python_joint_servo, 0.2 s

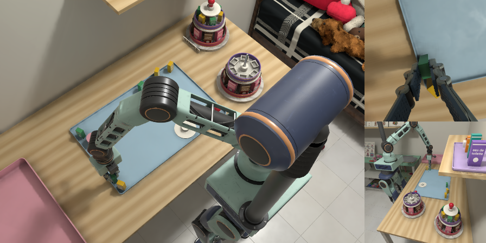R joints -44 53 0 98 0 29 44, 398 356 61, 0 1 -100, -1 -100 -1, 18. Torso joints 442. Base. Camera -136 499 1374, 36 -34 -87, -66 -75 2
arm.servo_j([-0.764, 0.922, 0.002, 1.702, 0.006, 0.513, 0.766])
arm.gripper.move(0.018)
torso.move(0.442)
base.move(0.000, 0.000, 0.000)

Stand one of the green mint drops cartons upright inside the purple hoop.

arm.servo_j([-0.751, 0.875, 0.005, 1.725, 0.002, 0.536, 0.750])
arm.gripper.move(0.017)
